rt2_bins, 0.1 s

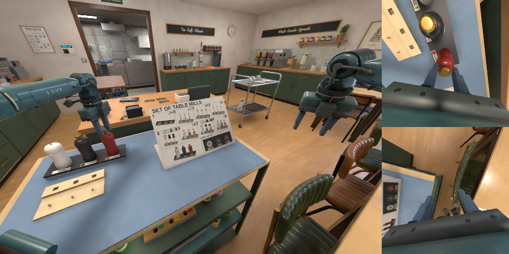R 578 -303 1079, 16 -6 -98, -37 -93 0, 62. L 505 500 1008, 1 -1 -100, 99 12 1, 34. Base. Camera 117 19 1310, 84 18 -51, 21 -98 0

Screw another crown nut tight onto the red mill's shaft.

0 128 128 128 128 128 128 110 128 128 128 128 128 128 177 128 128 128
